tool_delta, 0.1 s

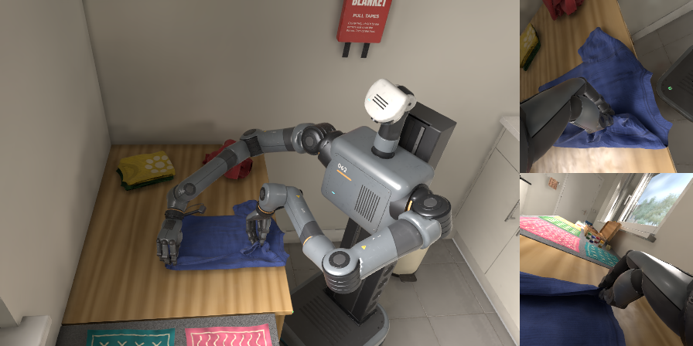R -205 1117 837, 6 88 -47, -24 -45 -86, 0, tips 15 36 123, 24 50 125, 6 50 125, -13 48 121. L 87 1100 930, 7 88 -47, 48 -44 -76, 0, tips 15 -39 124, 24 -50 125, 6 -52 124, -13 -47 121. Base. Camera 1156, 5 65 76, 100 -8 0

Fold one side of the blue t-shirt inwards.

R499496503495502500500t506533484i498479489m500489494r500500500 L505488512496498500500t506466483i498521490m500510495r500499500 B500500500
